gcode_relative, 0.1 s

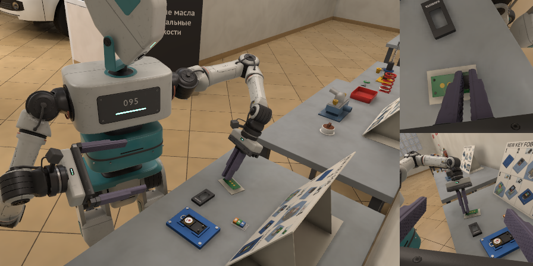R 382 -91 268, -9 98 -17, 90 0 -43, 128. L 292 306 31, 0 -44 -90, -100 0 0, 10. Base. Camera 1034 -312 788, -72 47 -52, 51 86 7

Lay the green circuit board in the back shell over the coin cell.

T2 G91 G1 X0.5 Y-0.9 Z5.0 A0.0 B0.0 C0.0 S7.7
